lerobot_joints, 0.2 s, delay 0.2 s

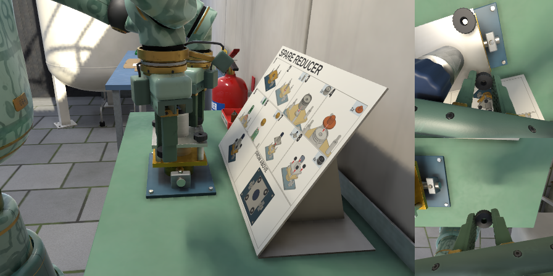R joints 109 37 -128 110 -106 69 -145, 421 -192 1013, 0 0 -100, 24 -97 0, 25. L joints 68 14 -76 78 101 -112 -112, 490 54 974, 0 0 -100, 48 88 0, 26. Torso joints 431. Base. Camera 420 -661 1225, 12 92 -38, 99 -13 2
{"right_j1.pos": 109.4, "right_j2.pos": 36.5, "right_j3.pos": -128.4, "right_j4.pos": 109.6, "right_j5.pos": -105.7, "right_j6.pos": 69.5, "right_j7.pos": -145.1, "right_grip.pos": 23, "left_j1.pos": 67.9, "left_j2.pos": 14.4, "left_j3.pos": -75.6, "left_j4.pos": 78.1, "left_j5.pos": 101.1, "left_j6.pos": -111.8, "left_j7.pos": -112.2, "left_grip.pos": 23, "t1.pos": 431.4, "forward.pos": 0.0, "left.pos": 0.0, "turn_left.pos": 0.0}

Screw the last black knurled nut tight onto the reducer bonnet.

{"right_j1.pos": 109.4, "right_j2.pos": 36.5, "right_j3.pos": -128.3, "right_j4.pos": 109.5, "right_j5.pos": -105.7, "right_j6.pos": 69.5, "right_j7.pos": -145.1, "right_grip.pos": 0, "left_j1.pos": 65.9, "left_j2.pos": 13.8, "left_j3.pos": -72.5, "left_j4.pos": 77.5, "left_j5.pos": 99.9, "left_j6.pos": -114.6, "left_j7.pos": -160.4, "left_grip.pos": 37, "t1.pos": 431.3, "forward.pos": 0.0, "left.pos": -0.1, "turn_left.pos": 0.0}
